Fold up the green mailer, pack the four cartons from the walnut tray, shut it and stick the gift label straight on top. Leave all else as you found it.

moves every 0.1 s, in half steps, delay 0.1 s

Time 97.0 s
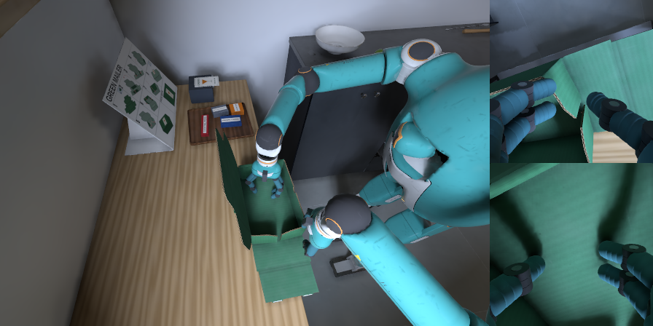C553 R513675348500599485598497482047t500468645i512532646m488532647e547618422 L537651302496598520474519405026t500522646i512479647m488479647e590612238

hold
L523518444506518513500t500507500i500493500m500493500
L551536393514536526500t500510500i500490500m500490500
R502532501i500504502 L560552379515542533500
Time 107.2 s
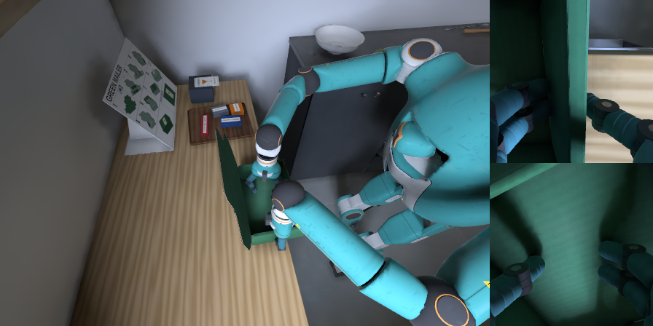C553 R512675348500599485598497482047t500468645i512532646m488532647e548618422 L519671308499600498511498401021t500514643i512475646m488477647e575615258

Lm500517495
Lt500490496i500513497
Lt500489495i500513496m500518494
L497502490t500488495i500514496
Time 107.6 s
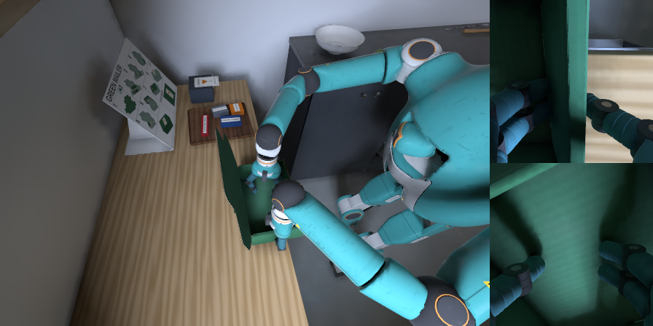C553 R512675348500599485598497482047t500468645i512532646m488532647e548618422 L519671308499600498511498401020t500514643i512476646m488478647e575615258

Ri500507503 L498502489m500519494
L498504489t500487494i500515495
Rt500493503 Li500515495m500520493
Lt500485493i500517494m500521492
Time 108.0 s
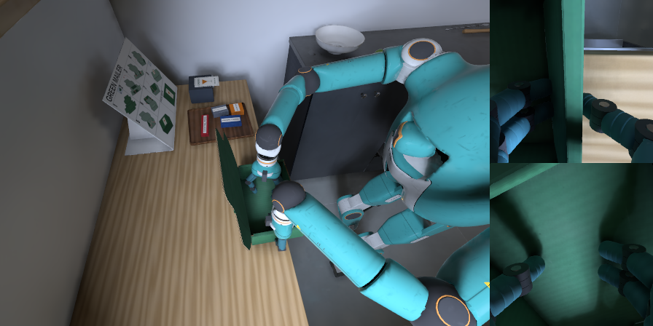C553 R512675348501599485598497482047t500468645i512532647m488532647e547618422 L520671307499600498511499401015t500511642i512478646m488479647e575615258

Lt500485493i500517495m500521493
Rt500492502i500507502 Lt500485493m500520493
L497500497t500486493
R502534501t500492501 Lt500486493i500512496m500516494
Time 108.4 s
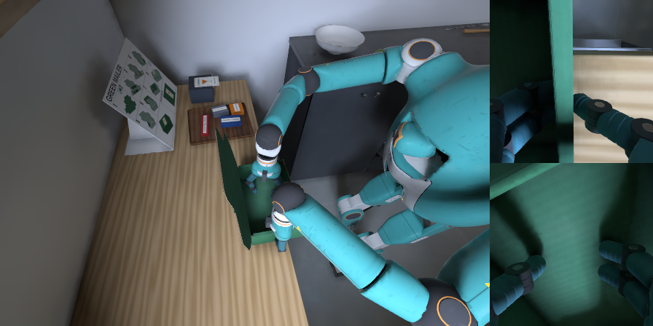C553 R512675348500599485598497482046t500468646i512532647m488532647e547618422 L520671306499600498512498401004t500507642i512485644m488487646e575615257

hold
L497500497
L498500495t500485493m500517494
Rt500492501 L498500493
Ri500506501
hold
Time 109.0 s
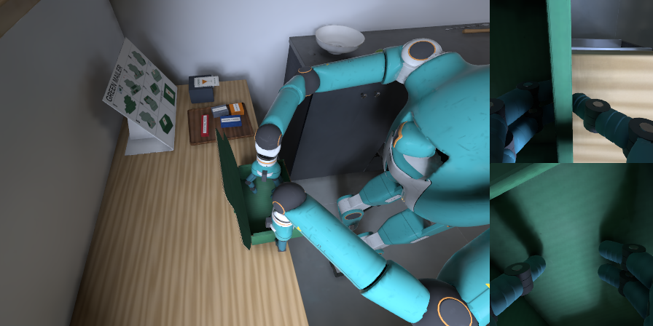C553 R512675348501599485598497482046t500468645i512532647m488532647e547618422 L520671306499600498511498401004t500506642i512484645m488486647e575615257

Lt500486492i500514495m500519492
Rt500491502
hold
R502520501t500488502i500509502m500503500
R502494501i500510502
R500458504t500482501i500515501m500507500
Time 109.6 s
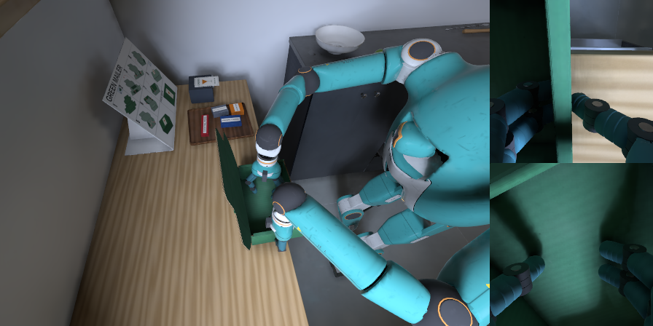C553 R513674348501599486598496482060t500459647i512539648m488534647e547618422 L519671305499600498512498401004t500506642i512485645m488486646e575615257

R497416507t500488499i500509499m500508500
R498392516t500499499i500501499
R496394528501502498500t500505499i500497499
R497414537501512498500 L496504500
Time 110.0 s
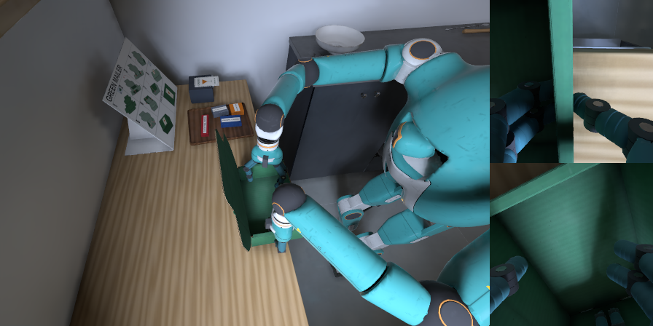C553 R512654351501599485598496481070t500454646i512543647m488540647e546608425 L519671305499600498512498401004t500507642i512485645m488487646e575615257

R498444546500528500500 L482504497501502498500
R502468558502540501500 L474502497
R508478569502544501500t500501500i500499500e512484564 L472502496500502500500
R514480578500546500500e519484575 L472502494500504500500
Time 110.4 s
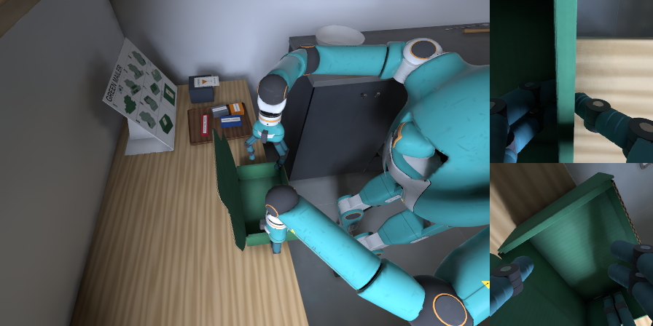C553 R513644366496599486588497453067t500457645i512542647m488541647e547603437 L514671304500600498510498400004t500507642i512486645m488487646e574614259

R518482588500546500500 L472502496t500484491i500511496
R522482600503546499500 L475500497498502499500
R527486610503544499500 L488502498
R533488619502544501500
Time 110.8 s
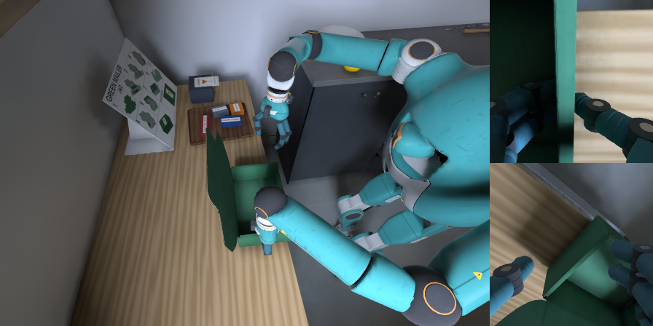C553 R518640388491599489567498426066t500458645i512541647m488541647e555600456 L510671304500600498508498400004t500507642i512485645m488487646e571614263

R539490630502546501500
R542492639503546499500
R546494652503544499500e618444608
R548496659503544499500 L500502500500500500500
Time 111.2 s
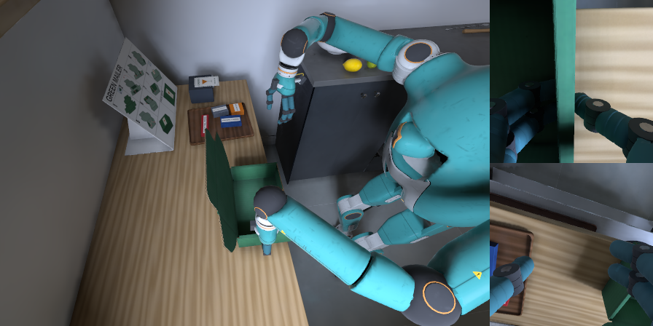C553 R526638415488599494542499409066t500458645i512541647m488541647e576592479 L510671304500600498508498400004t500507642i512485645m488487646e572614263

R549498659502542501500
R543500642502536501500
R525496582500522500500
hold
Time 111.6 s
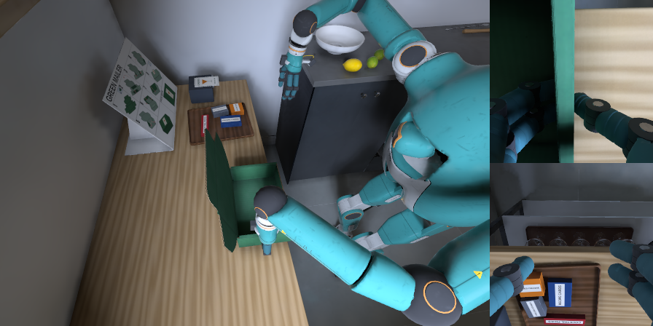C553 R534637442486599497518500402066t500458645i512541647m488541647e602574490 L510671304500600498508498400004t500507642i512485645m488487646e572614263

R497502501
hold
hold
hold
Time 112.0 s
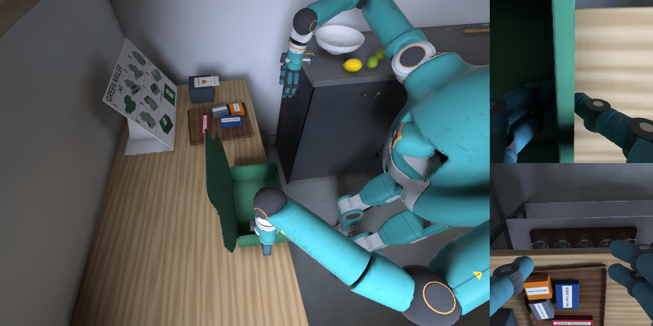C553 R534637443486599497518500402066t500458645i512541647m488541647e602574490 L510671304500600498508498400004t500507642i512485645m488487646e572614263

L502498501
L504498501
hold
hold
hold
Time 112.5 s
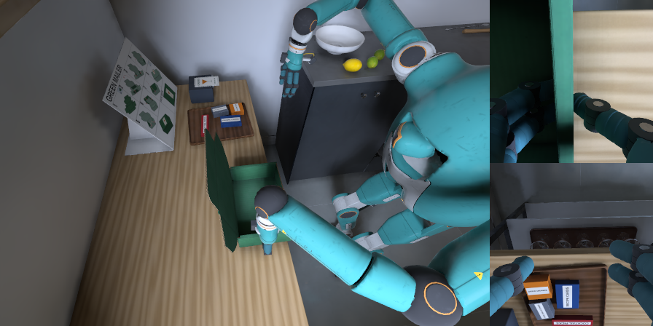C553 R534637443486599497518500402066t500458645i512541647m488541647e602574490 L510671304500600498508498400004t500507642i512485645m488487646e572614262

B504500500
B514500500
L498502499500500500500 B529500500
B544500500
B553500500
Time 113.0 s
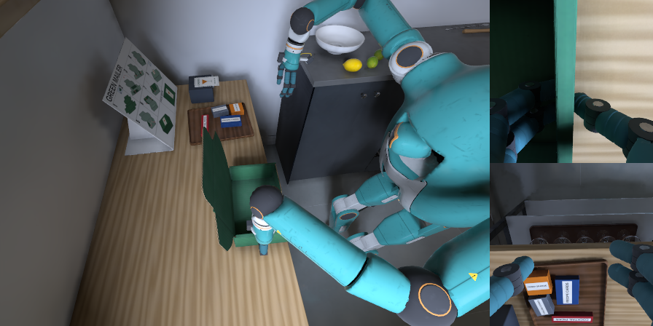C553 R527637442486599497518500402066t500458645i512541647m488541647e591574488 L503670303499600498508498400004t500507642i512486645m488487646e561614261

B554500500
B550500500
B540500500
B524500500
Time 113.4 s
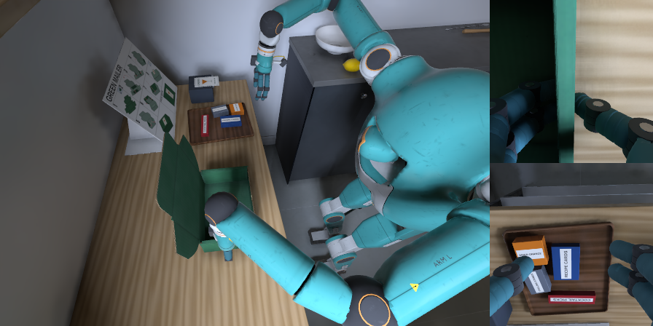C553 R503638438486599497518500402066t500458645i512541647m488541647e569574485 L480671299500600498508498400004t500507642i512486645m488487646e540614257

B508500500
hold
hold
hold
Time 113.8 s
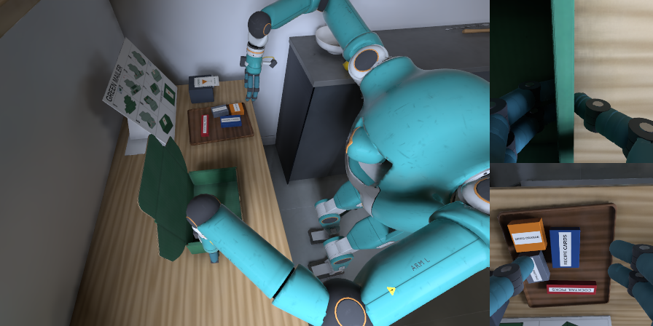C553 R500637438486599497518500402066t500458645i512541647m488541647e568574485 L477671299500600498508498400004t500507642i512485645m488487646e538614257

hold
hold
hold
Lt500486492i500510496m500516493
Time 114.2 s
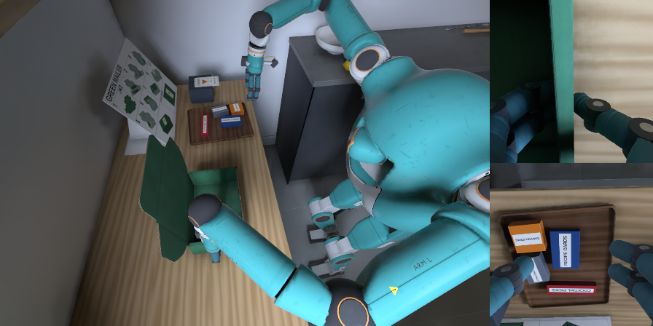C553 R500638438486599497518500402066t500458645i512541647m488541647e568574485 L476671299500600498508498400004t500507642i512485645m488487646e538614257

Lt500493496i500505498m500507497
Lt500501500i500499500m500499500
Lt500502500i500498500m500498500
Lt500503500i500497500m500497500
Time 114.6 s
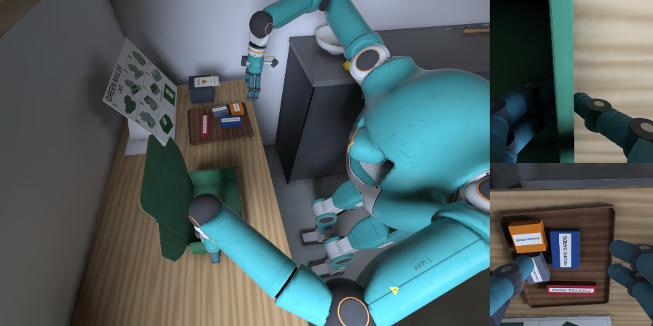C553 R500638438486599497518500402066t500458645i512541647m488541647e567574485 L476671299500600498508498400006t500509643i512484646m488486647e538614257

Lt500503500i500496500m500497500
Lt500508501i500495500m500495500
Lt500508502i500497501m500496500
Lt500508502i500500501
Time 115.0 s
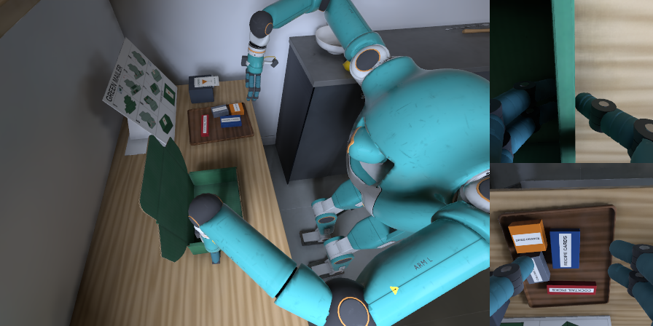C553 R500637438486599497518500402066t500458645i512541647m488541647e567574485 L476671299500600498508498400016t500514643i512480646m488482647e538614257

hold
Lt500503501i500501500
hold
hold
L500480500
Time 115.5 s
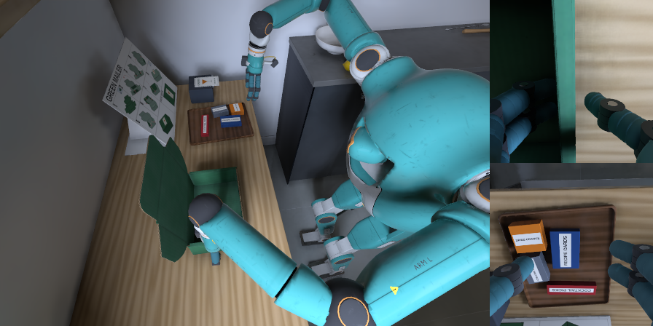C553 R500637438486599497518500402066t500458645i512541647m488541647e567574485 L476671299500600498508498400023t500521645i512480647m488480647e538614257

L500456500502500501500
L496442499512496502500
L493444495524494505500m500501500
L490450492531492507500t500496499i500503499m500503499
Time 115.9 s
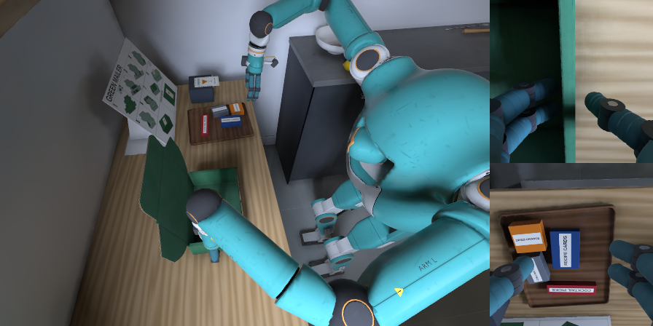C553 R500637438486599497518500402066t500458645i512541647m488541647e568574485 L476662299499600504510504401023t500521645i512480646m488480647e539610254

L491462490531490507500t500498500i500502500m500502500
L497478486521494506500t500495499i500504499m500504499
L500492483t500500501i500501500m500501500
L500504487
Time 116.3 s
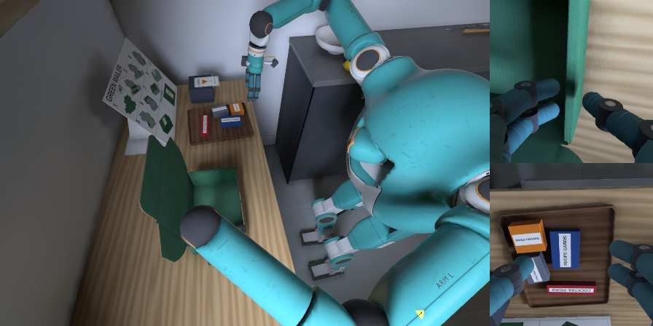C553 R500638438486599497518500402066t500458645i512541647m488541647e567574485 L475655297493597522514522404017t500517645i512483646m488483646e543610248

L501512496i500499501
L501510498t500501500
hold
L500500500
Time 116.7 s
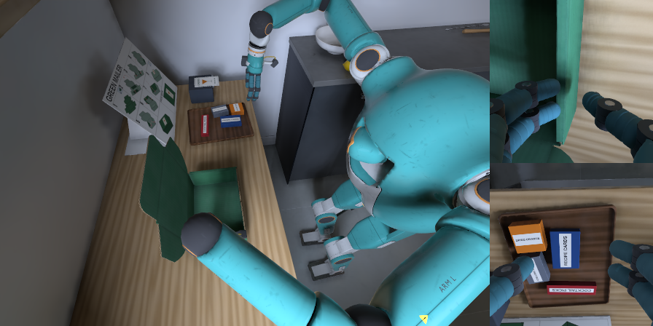C553 R500638438486599497518500402066t500458645i512541647m488541647e568574485 L475656296493597522514523404019t500519646i512482647m488483646e543611247

hold
L500502500
L500506500
L500512500
L501514498
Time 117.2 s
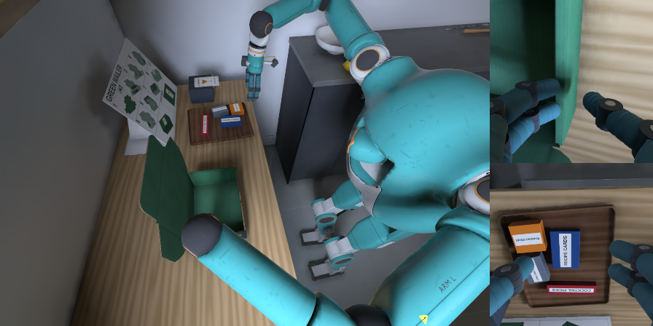C553 R500637438486599497518500402066t500458645i512541647m488541647e567574485 L475657296493597522514523404019t500519646i512482647m488483646e543612247

L500516496
L500520496m500499501
L501524496
hold
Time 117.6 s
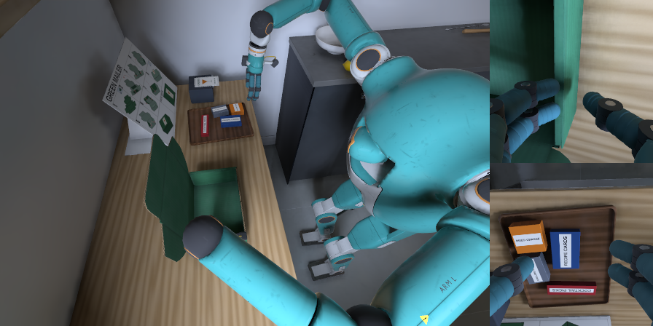C553 R500637438486599497518500402066t500458645i512541647m488541647e567574485 L475658296492597523513524404019t500519646i512482646m488483646e544612247

Li500501500m500499502
hold
Lm500498502
L502522494
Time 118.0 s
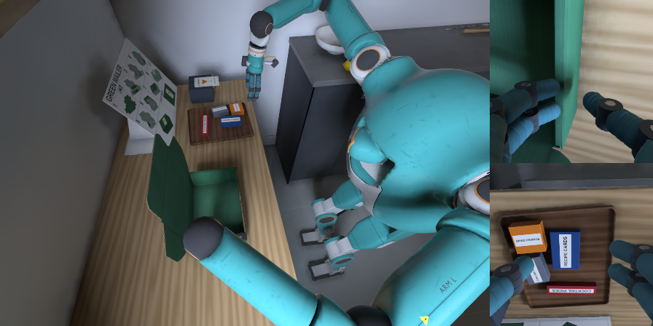C553 R500638438486599497518500402066t500458645i512541647m488541647e567575485 L475658296492597523513524404019t500519646i512482646m488483646e544613247

L502526494
L502530494m500498503
L502534494i500501501m500498503
L502536494
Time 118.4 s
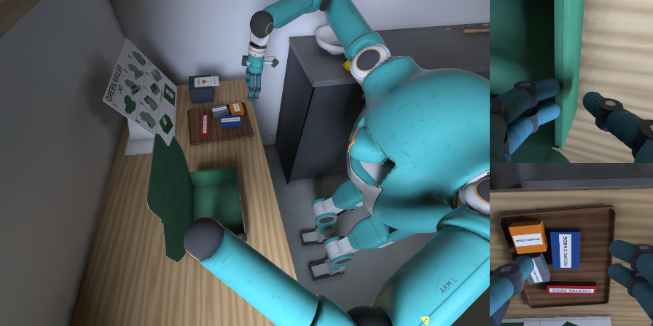C553 R500637438486599497518500402066t500458645i512541647m488541647e567574485 L474658296491597524513525404020t500519646i512481646m488483645e544613247

hold
L502538494
Li500502501m500497504
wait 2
R484508498500526500500t500492500i500508500m500509500 L503514491t500503500i500498501m500493504
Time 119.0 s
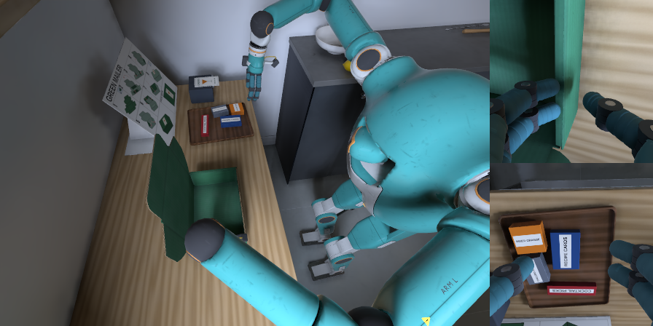C553 R500638438486599497516500401067t500458645i512541647m488541647e567575485 L475658296491597524513525404020t500519646i512482647m488483646e544613246

R473518498500552500500t500483500i500517500m500517500 L504490484493502495500t500504500i500496500m500490504
R469522497500562500500t500483500i500518500m500518500 L504470484492522504500t500504500i500496500m500491503
R475520499500562500500t500487500 L508450484493544514500m500494501
R477520500500562500500 L517444478493560519500t500503500i500497500m500499498
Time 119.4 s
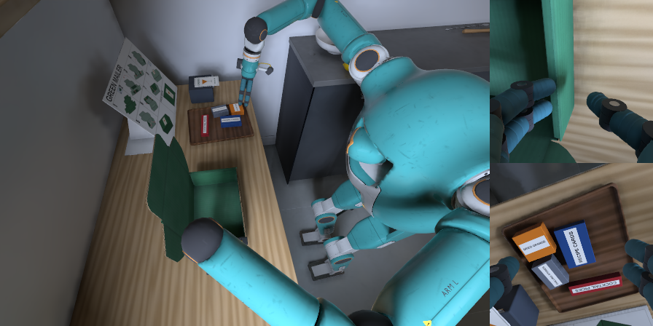C553 R494642438487599504470500404102t500440646i512559647m488559647e560582484 L476651292490597521490520403031t500523646i512477647m488473650e545610244

R475522499500562500500 L521446472492568521500m500502497
R473524498500562500500 L525450467492570522500t500504500i500497500m500501498
R473524498500562500500 L531452462493570523500m500499499
R472524500502562501500 L537454458493570523500t500504500i500497500m500497500
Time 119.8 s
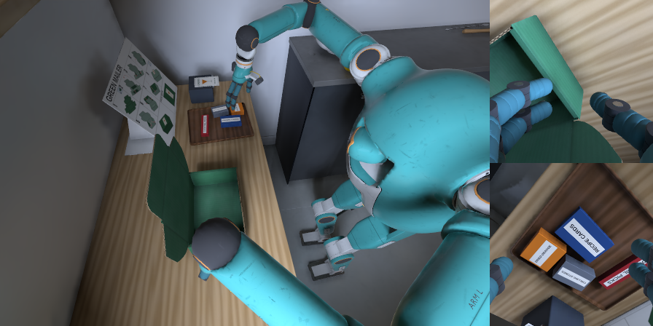C553 R489646438489599508435499424105t500438646i512560647m488560647e552589481 L481641286486597522446511416035t500527646i512475647m488475647e551605236

R472522500502562501500 L538458456492564522500
R473522498500562500500 L526476471495540513500
R475524499500562500500e467520479 L510492491499516504500
R472524500500562500500 L500502500e501494498
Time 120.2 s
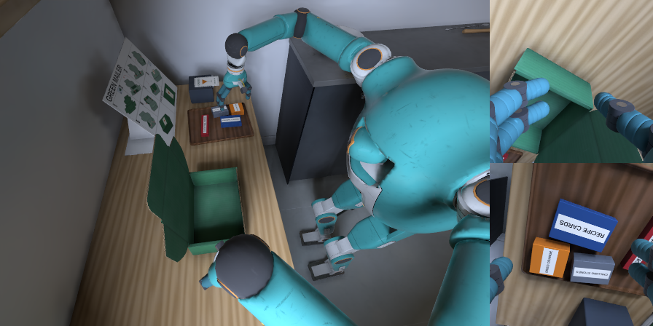C553 R484651438495599513408500461105t500438646i512560647m488560647e545595477 L486635280482596523422501437039t500529646i512473647m488472647e558602230

R474520501500556500500
R485514501500536500500
hold
hold
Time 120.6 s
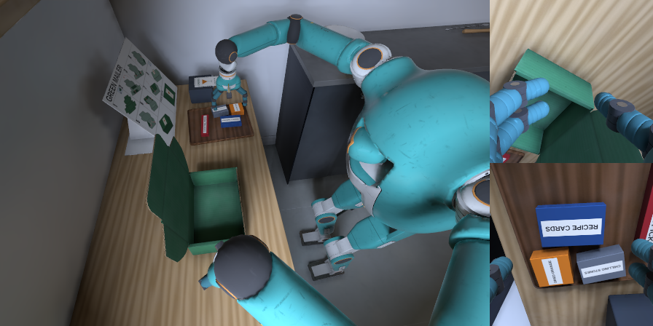C553 R480654438498599514401500487105t500438646i512560647m488560647e541598474 L486635279482596523422501437040t500529646i512472647m488472647e558602230

hold
hold
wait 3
R501542498
R501580496
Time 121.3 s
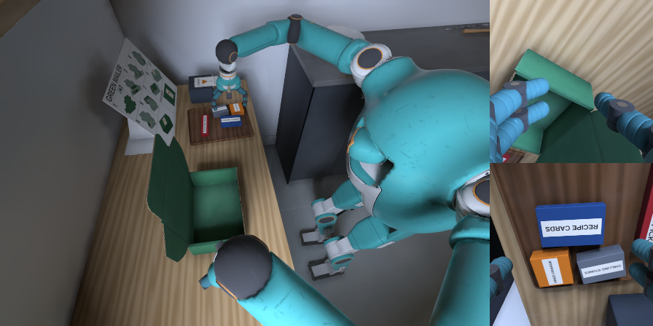C553 R480655438498599514401500487105t500438646i512560647m488560647e541599474 L486635280482596523422501437040t500529646i512472647m488472647e558601230

R501586496
R498564499
R500548500499500502500
R500534500
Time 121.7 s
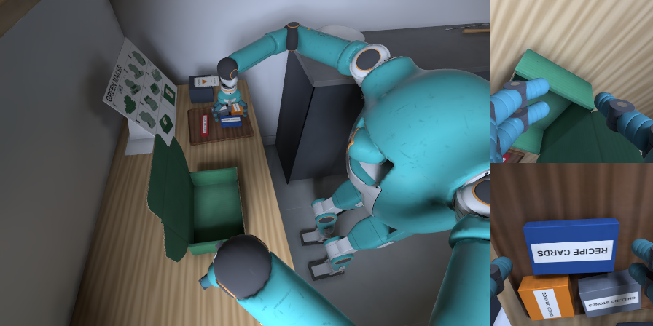C553 R480671437498599514401500487105t500438646i512560647m488560647e541606474 L486635280483596523422501437040t500529646i512472647m488472647e558602230

R500518500
hold
R500500500
Rt500506500i500497500m500497500
Rt500507500i500496500m500496500
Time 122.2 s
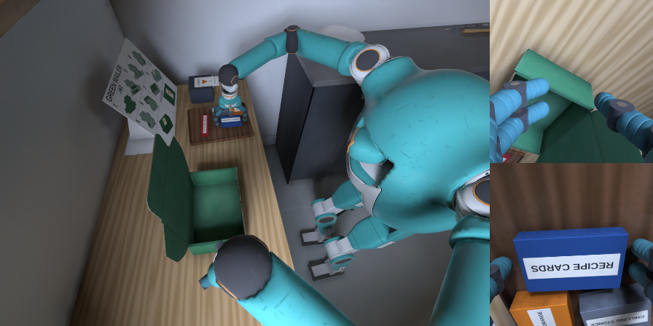C553 R480674437498599514401499487103t500439646i512560647m488560647e541607474 L486635280482596523422501437040t500529646i512472647m488472647e558602230

hold
Rt500502500i500496500m500496500
Ri500496500m500496500
Rt500501500i500496500m500496500
Rt500502500i500496500m500496500
Rt500503500i500496500m500496500
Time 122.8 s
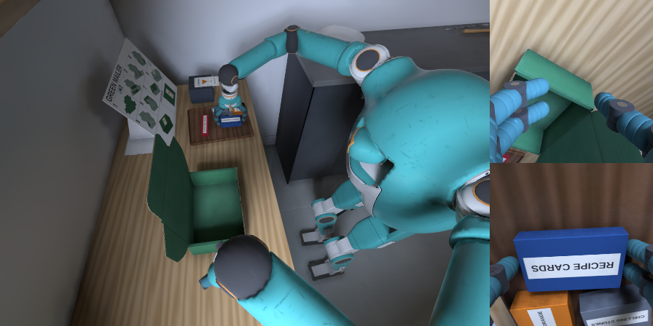C553 R480674437498599514401499487091t500445646i512553647m488553647e541607474 L486635280482596523422501437040t500529646i512472647m488472647e558602230

Rt500503500i500496500m500496500
Rt500501500i500496500m500495500
Ri500499500m500499500
Rt500505500i500496500m500496500
